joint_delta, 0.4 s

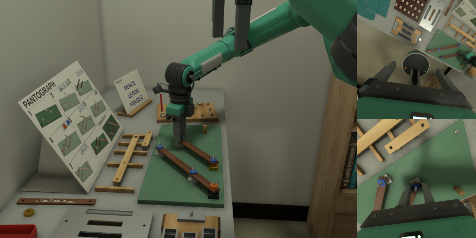R joints 31 58 -52 108 -121 85 -101, 489 -353 834, 0 -1 -100, -61 -79 1, 31. L joints 91 26 -65 108 100 -114 85, 493 73 1237, 0 0 -100, 0 -100 0, 110. Torso joints 718. Base. Camera 723 699 1361, -20 -90 -40, -98 21 0

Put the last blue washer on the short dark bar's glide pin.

R505504507503509508514500 B500500500
